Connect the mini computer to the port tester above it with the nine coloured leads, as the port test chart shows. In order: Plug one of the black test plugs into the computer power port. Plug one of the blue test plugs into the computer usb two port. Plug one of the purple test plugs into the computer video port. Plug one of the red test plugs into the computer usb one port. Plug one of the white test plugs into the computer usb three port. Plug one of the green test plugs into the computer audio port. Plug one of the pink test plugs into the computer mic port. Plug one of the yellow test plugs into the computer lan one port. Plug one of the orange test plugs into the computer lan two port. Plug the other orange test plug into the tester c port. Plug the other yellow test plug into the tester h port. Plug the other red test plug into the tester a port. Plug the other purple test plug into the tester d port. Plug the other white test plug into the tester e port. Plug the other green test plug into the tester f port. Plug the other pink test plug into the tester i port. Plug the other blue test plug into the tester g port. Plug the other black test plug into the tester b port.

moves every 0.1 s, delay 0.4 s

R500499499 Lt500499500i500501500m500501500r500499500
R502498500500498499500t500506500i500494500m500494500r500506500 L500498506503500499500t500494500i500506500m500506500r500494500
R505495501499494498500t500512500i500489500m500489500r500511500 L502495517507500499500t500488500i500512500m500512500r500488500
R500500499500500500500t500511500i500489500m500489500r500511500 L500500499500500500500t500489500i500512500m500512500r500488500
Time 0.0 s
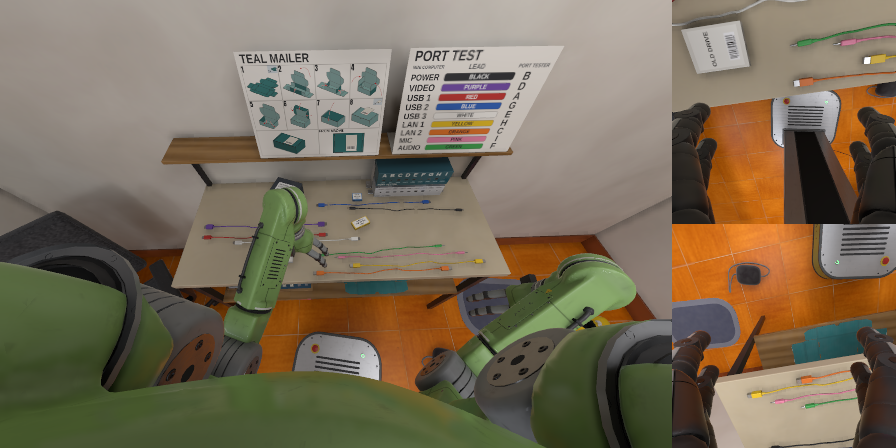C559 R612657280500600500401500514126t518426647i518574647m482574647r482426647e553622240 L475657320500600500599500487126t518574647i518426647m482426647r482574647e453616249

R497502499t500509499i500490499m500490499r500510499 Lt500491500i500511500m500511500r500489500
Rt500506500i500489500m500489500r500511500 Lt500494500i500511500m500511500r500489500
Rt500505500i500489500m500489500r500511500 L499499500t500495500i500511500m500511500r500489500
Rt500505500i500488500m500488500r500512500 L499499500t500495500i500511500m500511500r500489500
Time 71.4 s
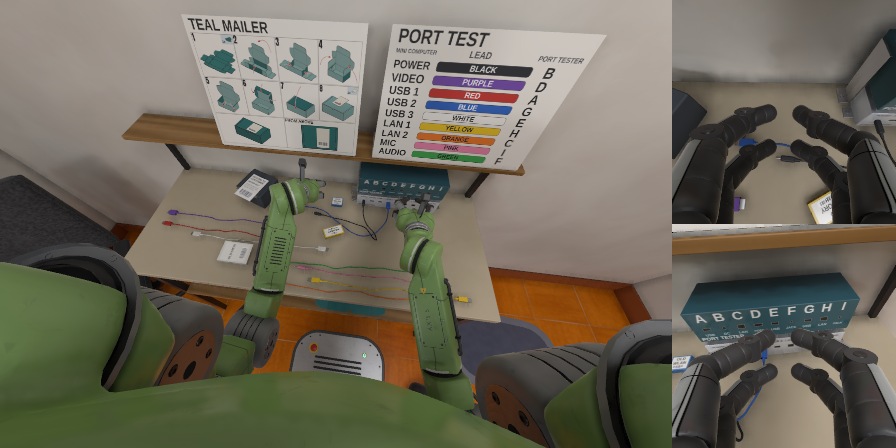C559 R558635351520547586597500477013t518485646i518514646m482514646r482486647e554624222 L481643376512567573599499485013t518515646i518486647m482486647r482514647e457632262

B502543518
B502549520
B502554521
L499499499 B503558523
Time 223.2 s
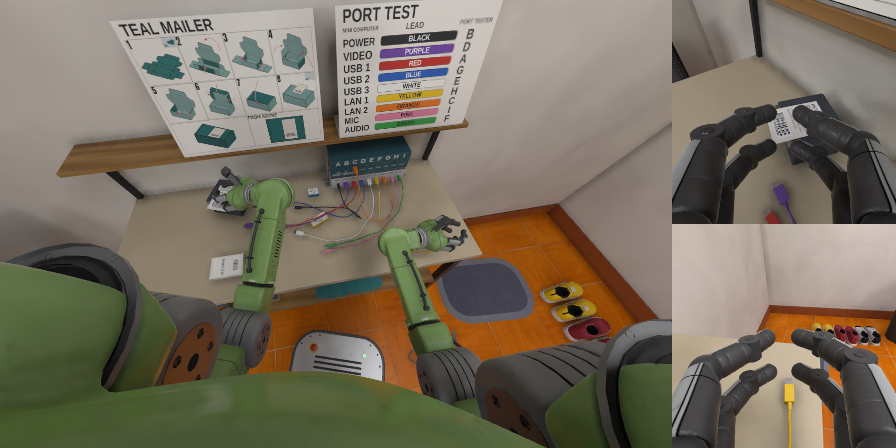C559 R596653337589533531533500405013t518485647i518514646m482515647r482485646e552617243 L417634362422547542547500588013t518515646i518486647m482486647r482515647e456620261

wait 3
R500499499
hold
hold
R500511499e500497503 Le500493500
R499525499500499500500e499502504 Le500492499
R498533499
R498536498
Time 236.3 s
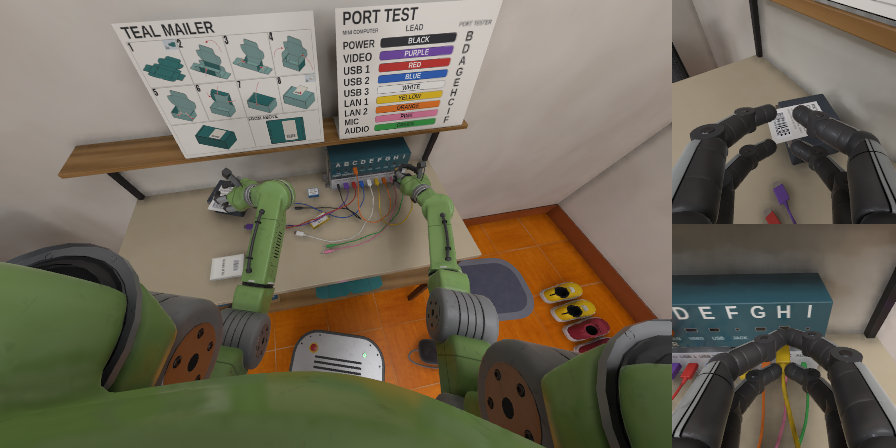C559 R562649400483534592598499519000t518498647i518506648m482508647r482490647e558609268 L417635362422547542547500588013t518515646i518486647m482486647r482515647e456619261

R500500502
R502500502
R504499502
R502499503
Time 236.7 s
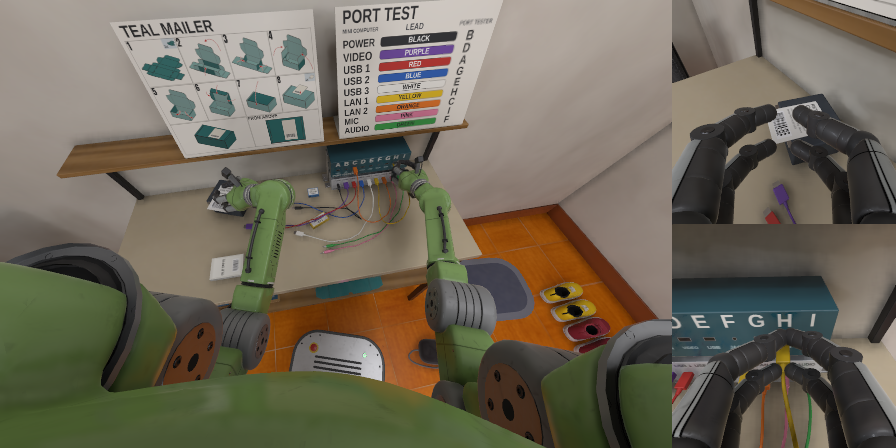C559 R561649404483535592598500519000t518498647i518506648m482508647r482490647e558609272 L417635362422547542547500588013t518515646i518486647m482486647r482515647e456619260

R499499502
R498498504
R497498506
R497499507
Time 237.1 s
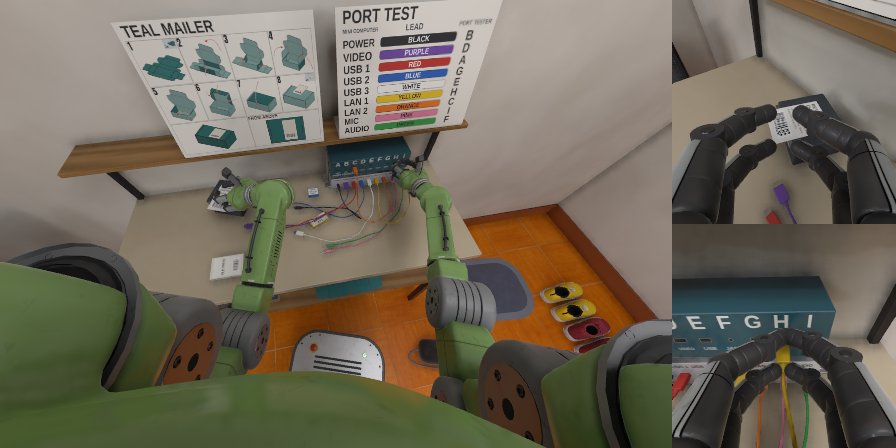C559 R562649405482535592598500519000t518498647i518506648m482507647r482490647e559609273 L417635362422547542547500588013t518515646i518486647m482486647r482515647e456619261

R497498507
R497498509
R497497511
hold
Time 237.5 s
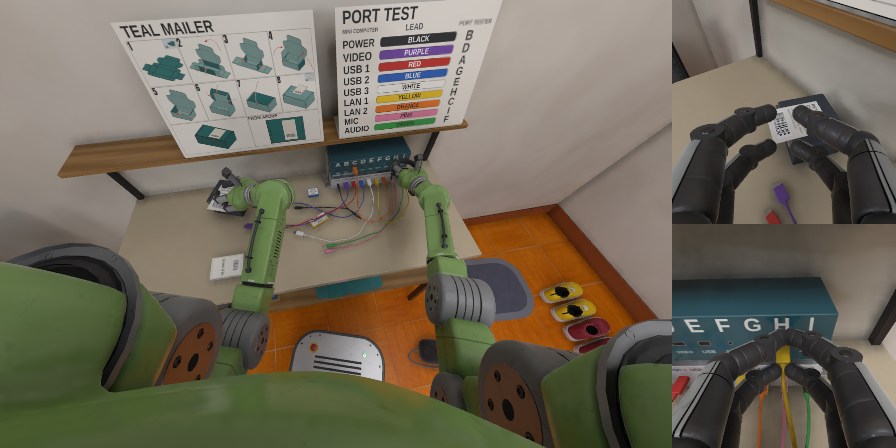C558 R562649406483535592598500519000t518498647i518506648m482508647r482490647e559609275 L417635362422547542547500588013t518515646i518486647m482486647r482515647e455619261

hold
R499498504
R499499501
R499499500
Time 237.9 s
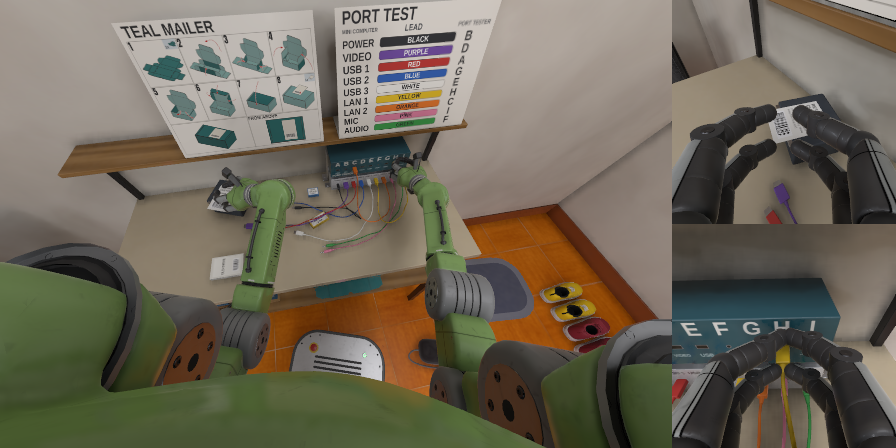C558 R561649408483536592598500519000t518498647i518506648m482507647r482490647e559608278 L417635363422547542547500588013t518515646i518486647m482486647r482515647e455619262

hold
hold
hold
hold
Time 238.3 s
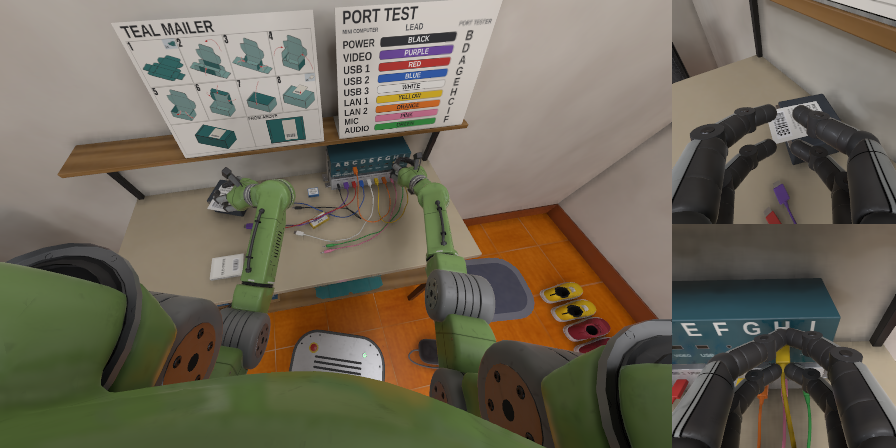C559 R561649408483536592598500518000t518498647i518506648m482507647r482490647e559608277 L417635362422547542547500588013t518515646i518486647m482486647r482515647e456619261

hold
hold
hold
R499499501
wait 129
R500499499500500500500
hold
hold
hold
Rt500530479i500457466m500457467
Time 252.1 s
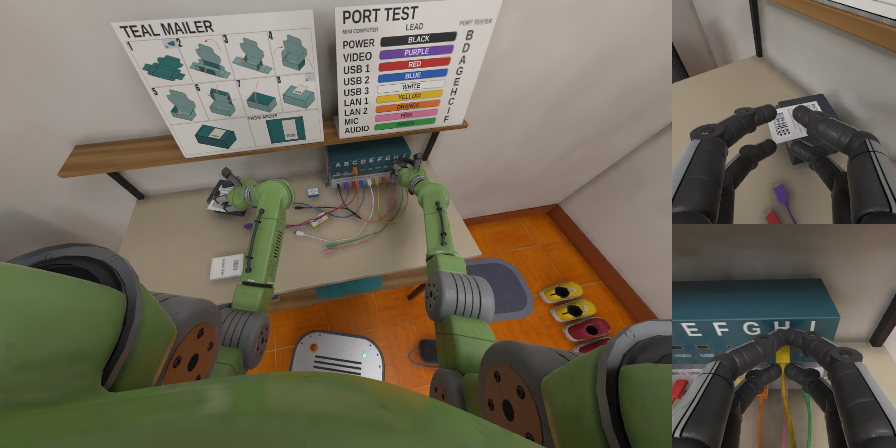C559 R561649408483535592598500518000t518498647i518506648m482507647r482490647e559608276 L417635362422547542547500588013t518515646i518486647m482486647r482515647e456619261

Rt500521486i500466477m500467478r500534479
Rt500503495i500488492m500488492r500514492
Rt500490500i500506499m500505499r500498499
Rt500490500i500509499m500508499r500495499
R500500499m500508500
Rr500496500
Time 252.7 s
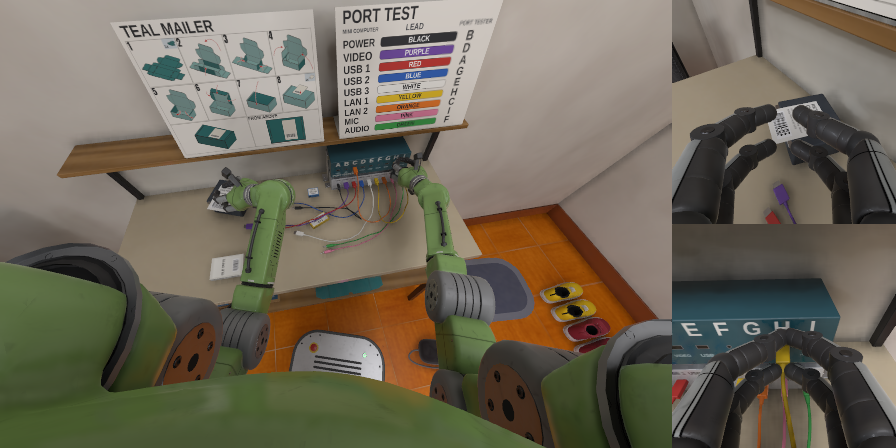C559 R561649407483536592598500518000t518497647i518506648m482507647r482490647e559608276 L417635362422547542547500588013t518515646i518486647m482486647r482515647e456619261

R500499499m500501500
Rr500500501
Rm500499500
R500499498r500501500 L500500499500499500500
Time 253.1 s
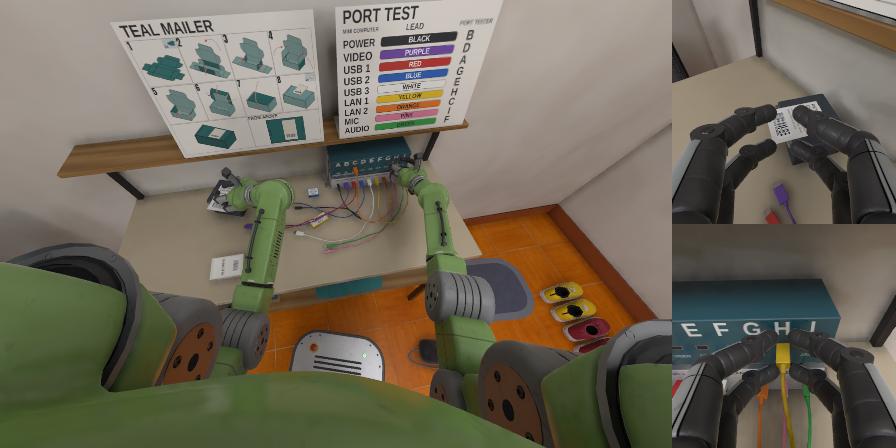C559 R561649407483535592598500518007t518488646i518511646m482512646r482487646e559608276 L417635362422547542547500588013t518515646i518486647m482486647r482515647e456619260

R500495495501500500500 L501503498498496500500
R501489491e499503490 L501506496497492500500
R502479484e499501483 L502509494496488500500
R504470478 L504512493496486500500
R507462477499501500500e498495477 L507513493496484501500
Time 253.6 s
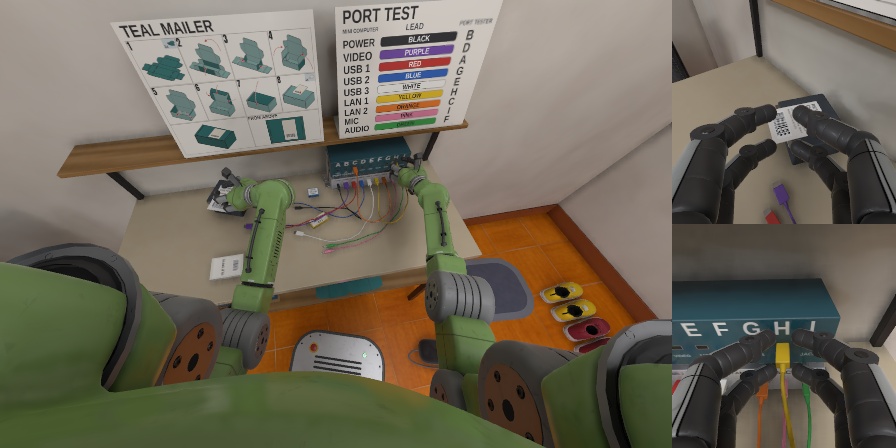C559 R561649407483535592598500518013t518486646i518515646m482515646r482485647e559608276 L417635362422547541547500589013t518515646i518486647m482486647r482515647e456619261

R509460479498501500500e499500481 L508514492497483502500
R511462483497502500500e500498488 L511514493498483503500
R514467486496503500500e501496493 L513515494500483504500
R515480488495504500500 L515516494501483505500
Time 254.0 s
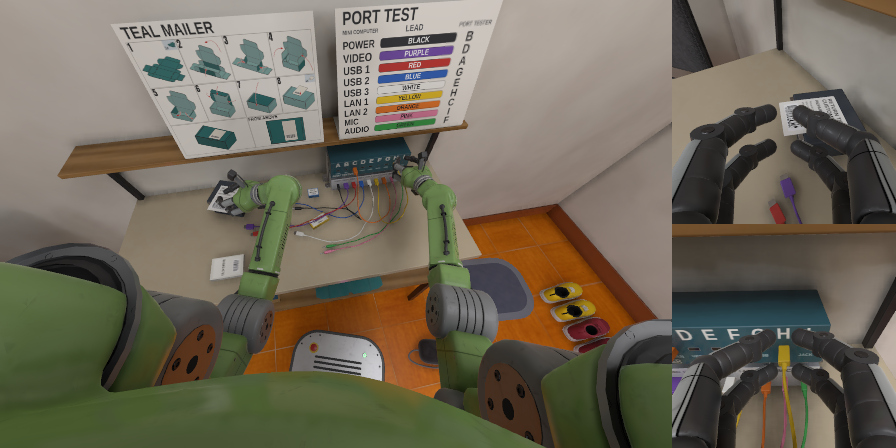C559 R562641401483535592598499518013t518486646i518515646m482515646r482486646e558608268 L418640360416548525531505595013t518515646i518486647m482486647r482515647e457618268

R515495487495504500500 L517515494502484506500
R514510488495503499500 L517514494504486506500
R512521489496503499500 L516513495504488505500
R509522491497502500500 L512510496503491504500
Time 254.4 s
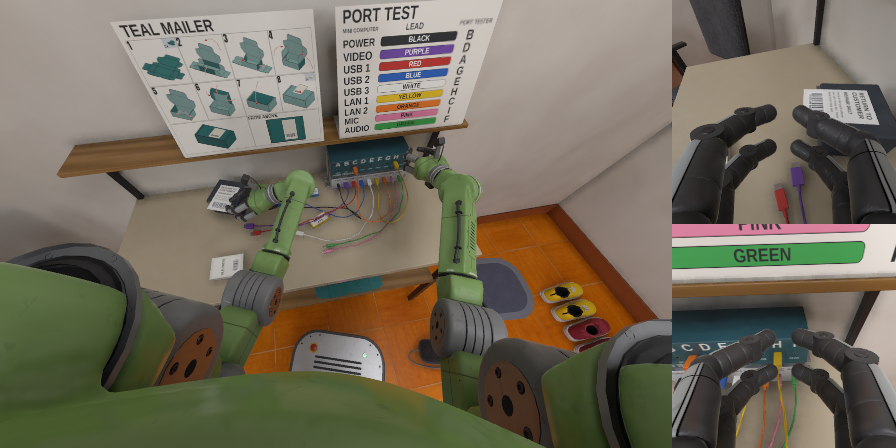C559 R567624393486539591599500515013t518486646i518515646m482515646r482486646e558606261 L422646356410544501506508599013t518515646i518485647m482486647r482515647e461615280

R506518493498501500500 L508506497503494503500
R503510496 L504503498
L501501498500499500500
L500499498500499499500
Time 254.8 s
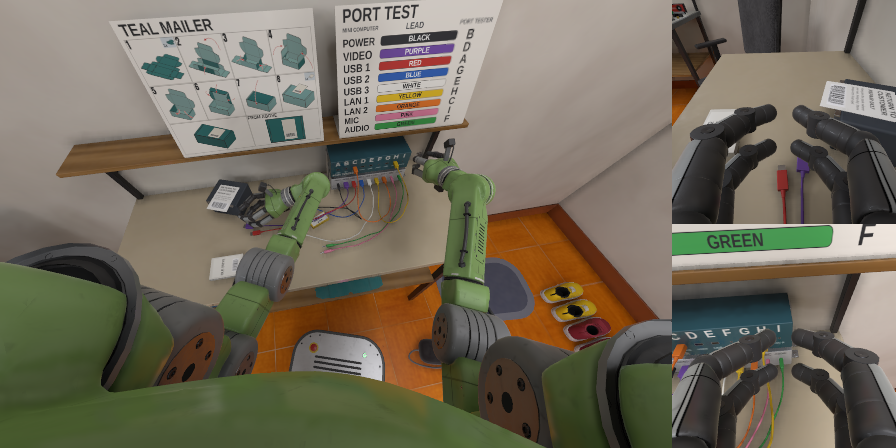C559 R573628388491545589600500510013t518486646i518515646m482515646r482486646e558606258 L430652353408536483483503599013t518515646i518486647m482486647r482515647e466613291

L499499499
hold
hold
Re500494501 L503512499e503501505
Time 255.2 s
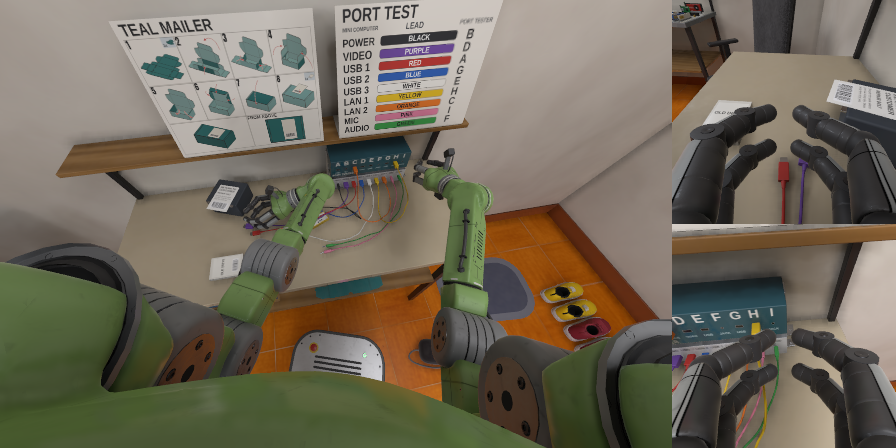C559 R575633386492547588600500509013t518486646i518515646m482515646r482486646e558608257 L432654353408534479478500597013t518515646i518486647m482486647r482515647e467612295

R500499499500501500500 L505525499
L507532500
L507535500
L505530500
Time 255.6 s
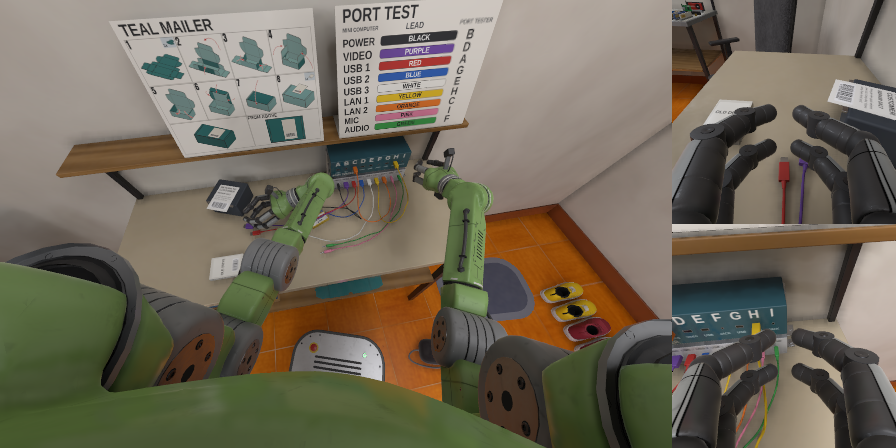C559 R575633387492547588600500509013t518486646i518515646m482515646r482486646e558608257 L432654353409534478477500597013t518515646i518486647m482486647r482515647e467612295

L502522499
L500514499
L499508499
L497504500501500500500
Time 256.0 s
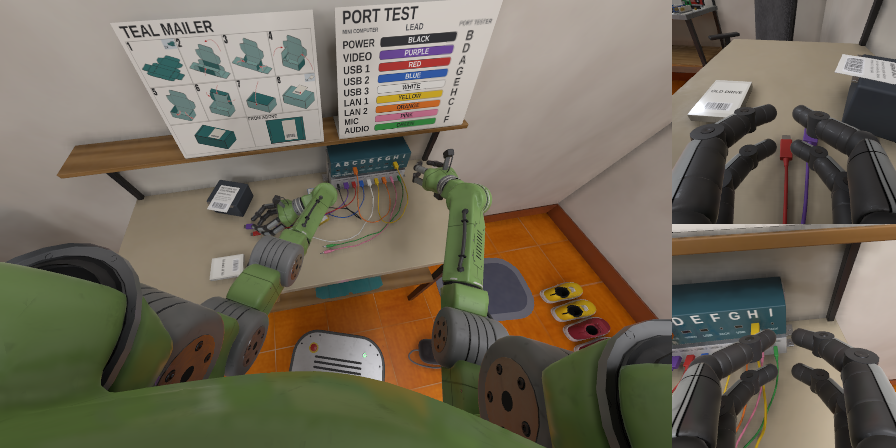C559 R575634387493547588600500508013t518486646i518515646m482515646r482486646e558607257 L435668353409534478477501597013t518515646i518486647m482486647r482515647e470617299

L495502500
L494501500
L493501500
L494501499
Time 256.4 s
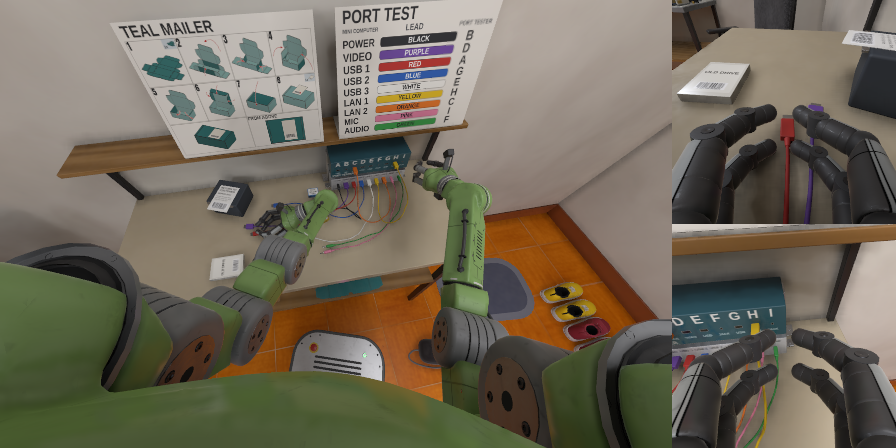C559 R575634386493547588600500508013t518486646i518515646m482515646r482486646e558607257 L435675353409534478477500597013t518515646i518486647m482486647r482514647e471620301

Lm500501500
hold
hold
Lt500495500i500505500m500505500r500496500
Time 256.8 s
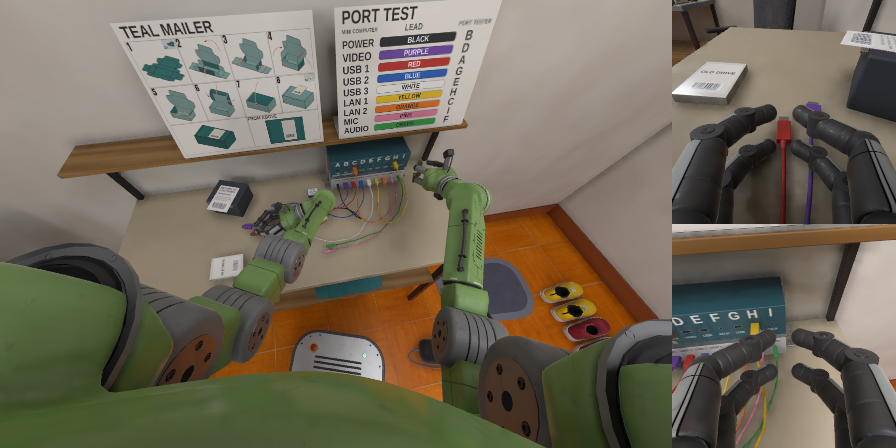C559 R575634387493547588600501508013t518486646i518515646m482515646r482486646e557607258 L433675354408534478477500597013t518515646i518486647m482485647r482514646e470620301

L497501497
Lt500495500i500505500m500505500r500495500
Lt500495500i500505500m500505500r500495500
Lt500495500i500505500m500505500r500495500
Lt500495500i500505500m500506500r500494500
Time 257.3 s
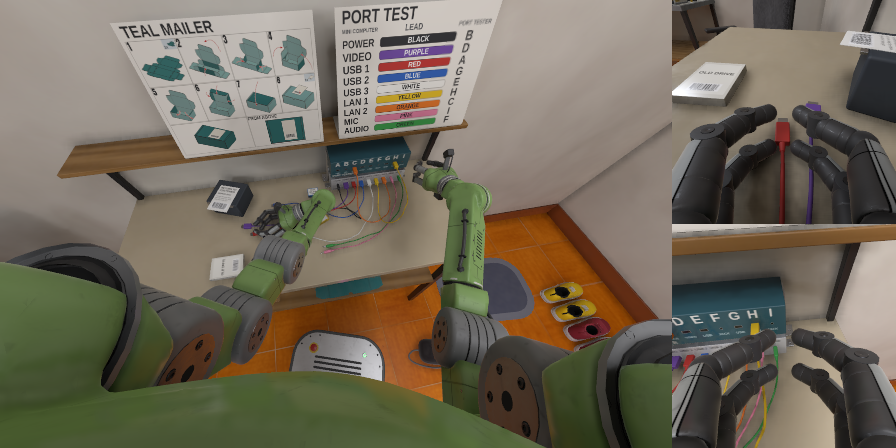C559 R575634387493547588600500508013t518486646i518515646m482515646r482486646e557607257 L433675354408534478477500597012t518514646i518486647m482486647r482514647e469620301

Lt500495500i500506499m500506499r500493499
Lt500494500i500507499m500502499r500498499
Lt500496498i500507497m500508497r500492497
Lt500486492i500522489m500523489r500478489
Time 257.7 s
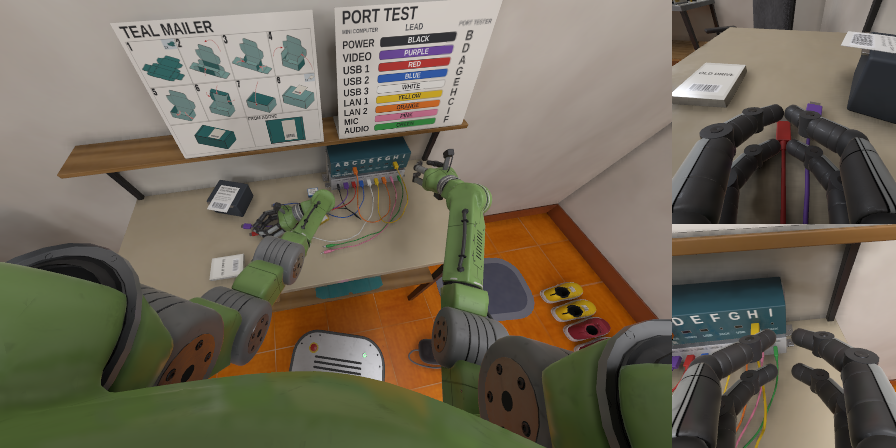C559 R575634387493547588600500508013t518486646i518515646m482515646r482486646e557607258 L433675354408534478477499597000t518507647i518492647m482490647r482510647e469620301

Lt500475484i500536476m500537477r500464477
Lt500469478i500544465m500546466r500455466
hold
hold
Lt500471480r500454465
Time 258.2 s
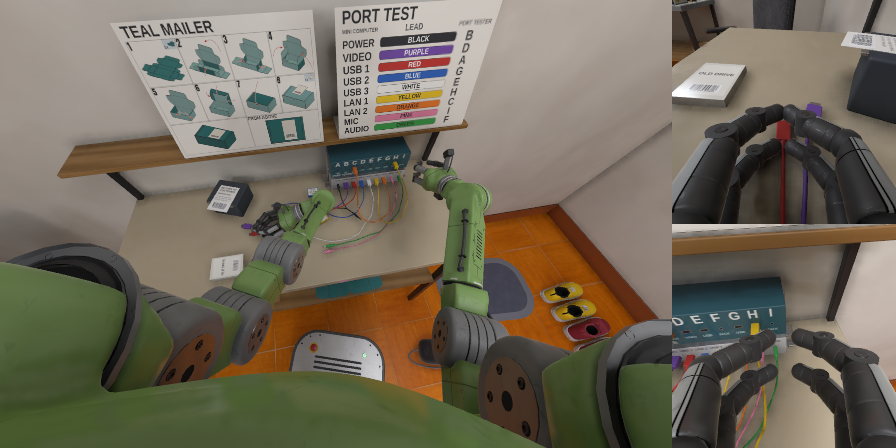C559 R575634387493547588600500508013t518486646i518515646m482515646r482486646e557607258 L433675354408534478477499597000t518504647i518494648m482491648r482509648e469620301

L498502498
hold
L498501498
L498491498
L498479498
L499473498
L500476498
L500485498
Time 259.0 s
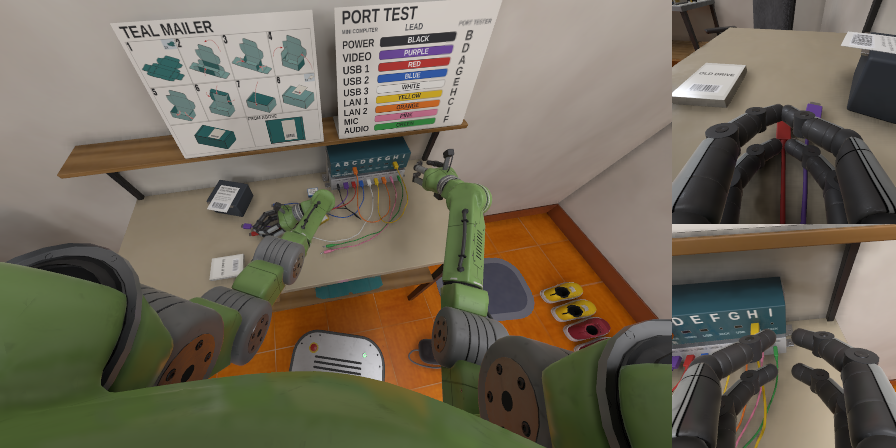C559 R575634387493547588600500508013t518486646i518515646m482515646r482486646e557607257 L433675354409534478477500597000t518503646i518494647m482491648r482509648e469620301

Lm500546465
hold
hold
hold
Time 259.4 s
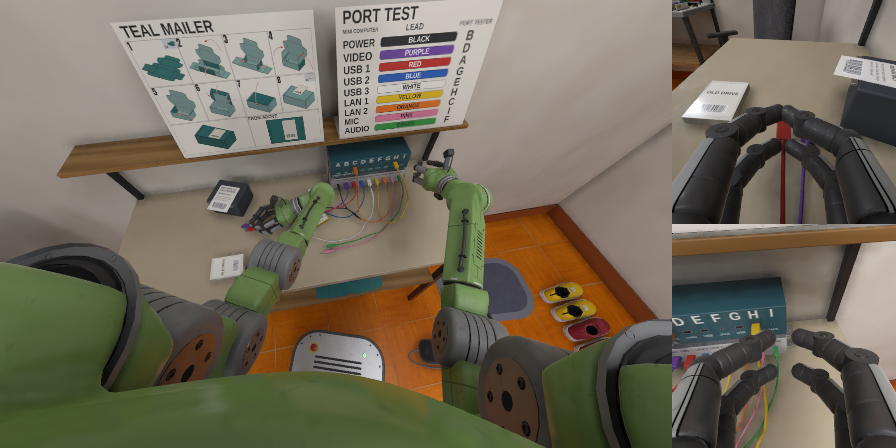C559 R575633387493547588600500508013t518486646i518515646m482515646r482486646e558607257 L433665353409535479477499597000t518503646i518494647m482491648r482509648e468617297

hold
hold
hold
hold
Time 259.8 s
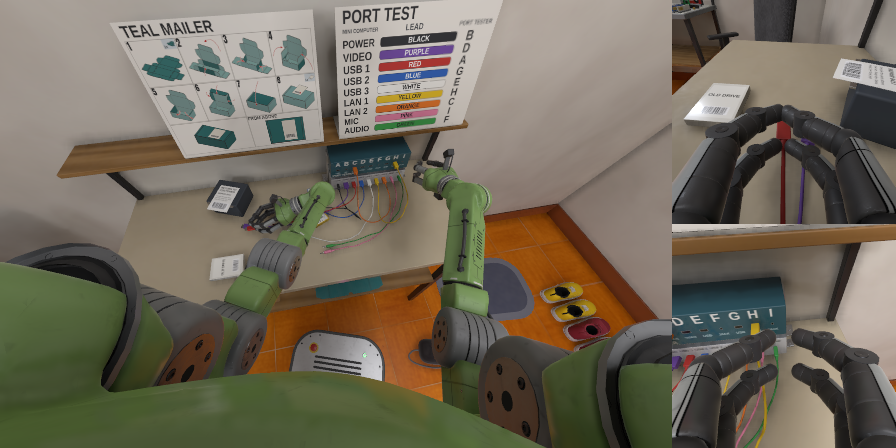C559 R575634386493547588600500508013t518486646i518515646m482515646r482486646e558607257 L433664353409534478477500597000t518503646i518494647m482491648r482509648e468617297

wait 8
L504488499500505500500
L508475498500510500500
L513464496500514500500
L516457496500517500500
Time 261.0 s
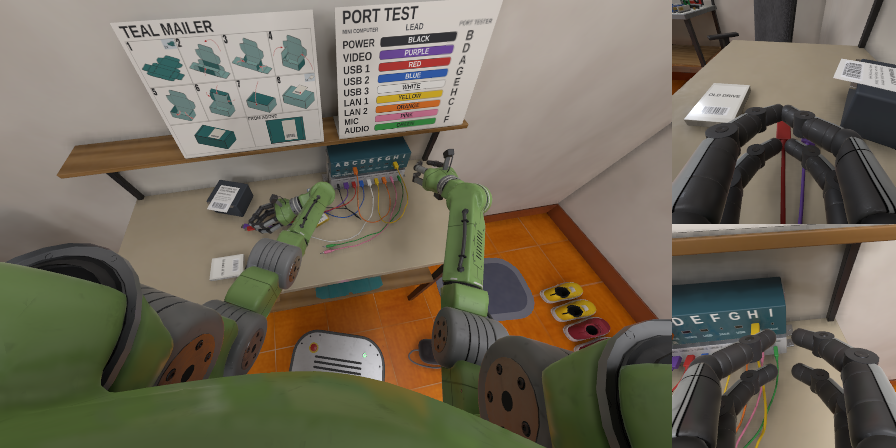C559 R575634387493547588600500508013t518486646i518515646m482515646r482486646e558607257 L433664353409534478477500597000t518503646i518494647m482491648r482509648e468617297

L519457499500518501500
L520461501500518501500
L522466504500518501500
L523469506500519501500
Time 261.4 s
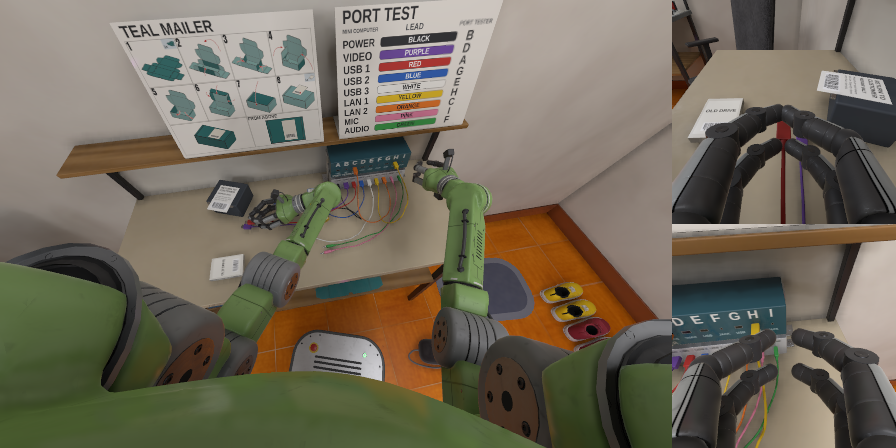C559 R575634386493547588600500508013t518486646i518515646m482515646r482486646e558607257 L437653353406535494494500600000t518503646i518494647m482491648r482509648e468616288

L525473508500519501500
L527477508500518501500
L528481509500518500500
L529485511500519500500
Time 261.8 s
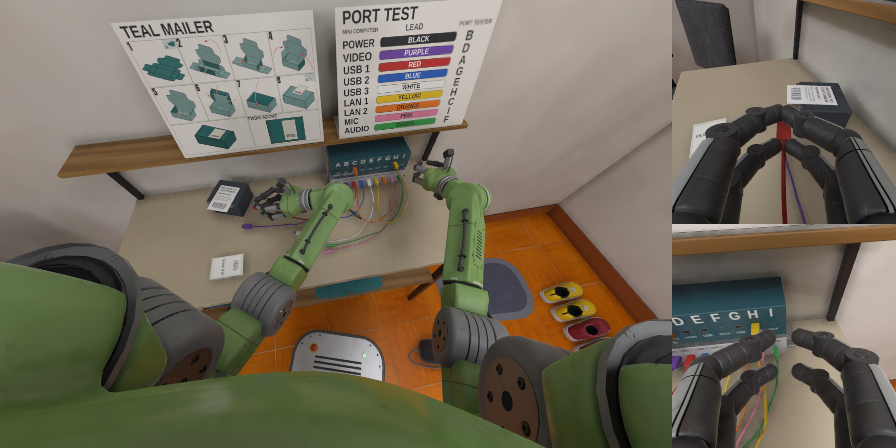C559 R575634387493547588600500508013t518486646i518515646m482515646r482486646e558607258 L446636355408535521522500598000t518503646i518494647m482491648r482509648e467614276

L531489512500519500500
L532493512500519500500
L532497513500519500500
L534501514500520500500
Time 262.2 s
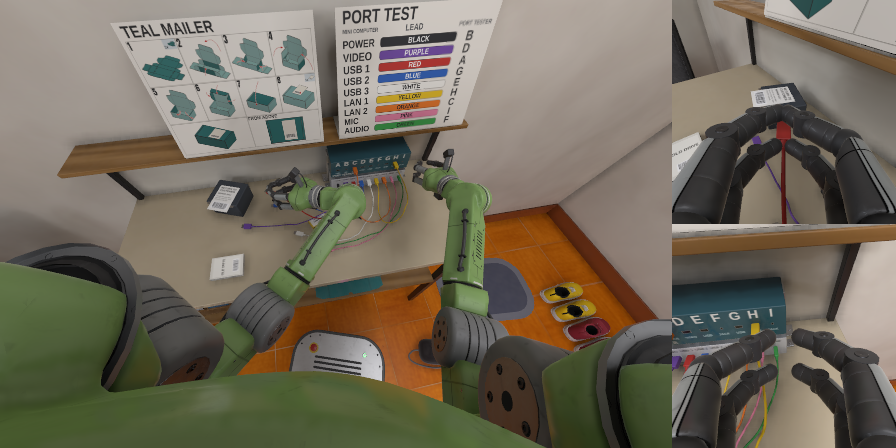C559 R575634387493547588600500508013t518486646i518515646m482515646r482486646e558607258 L459627360418534546549500587000t518503646i518494647m482491648r482509648e466613269

L535504514501520500500
L535508514501519499500
L536512514500519499500
L537517515500520500500
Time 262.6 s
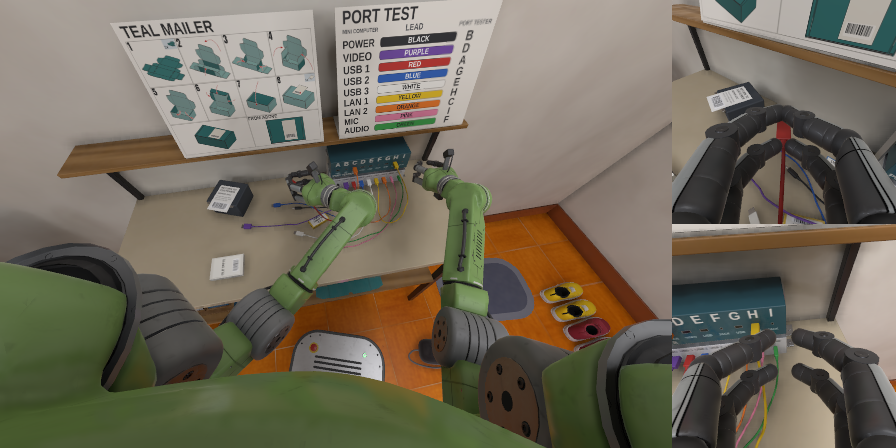C559 R575634387493547588600500508013t518486646i518515646m482515646r482486646e558607258 L474625367434534567571501570000t518503646i518494647m482491648r482509648e466615267

L537522516500520500500
R499499499 L535525516500519499500
L529529515500517499500
L521531515500514499500
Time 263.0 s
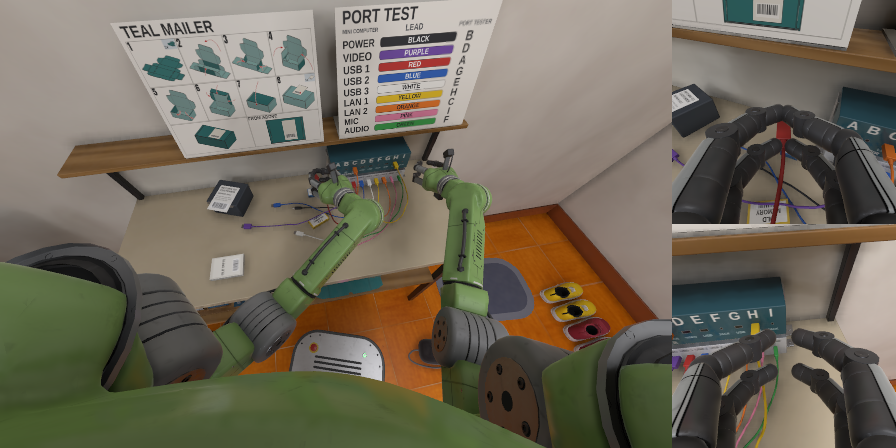C559 R575634387493547588600500508013t518486646i518515646m482515646r482486646e558607258 L491629374456534583588501547000t518503646i518494647m482491648r482509648e467617266

L511528513500508499500
L502522510
L499512505500502500500
L499504501
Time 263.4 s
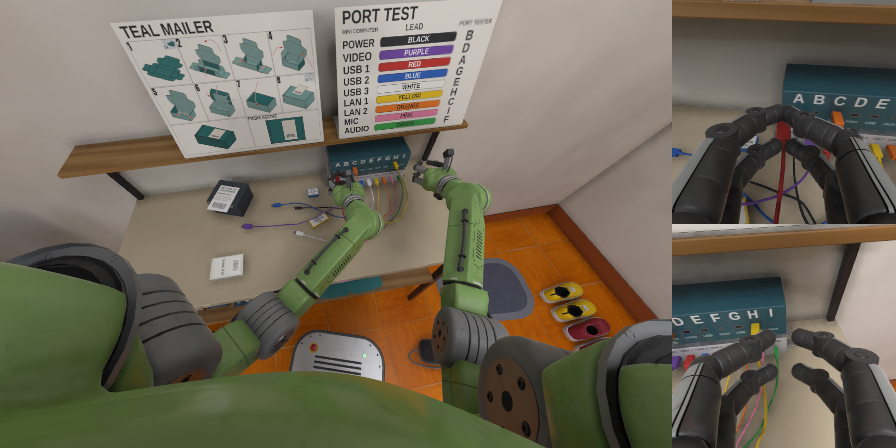C559 R575634387493547588600500508013t518486646i518515646m482515646r482486646e558607258 L506640381478534591597501523000t518503646i518494647m482491648r482509648e467621267

hold
hold
hold
hold
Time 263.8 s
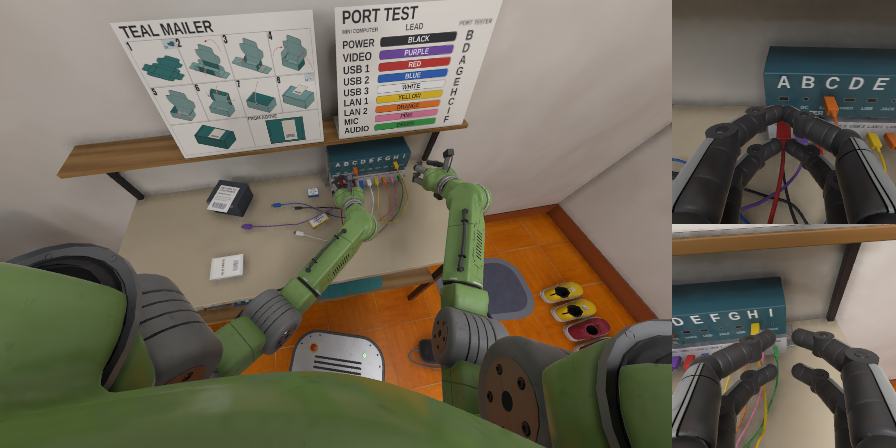C559 R575634387493547588600500508013t518486646i518515646m482515646r482486646e558607257 L508648385483534592598501518000t518503646i518494647m482491648r482509648e468623269

hold
hold
hold
hold
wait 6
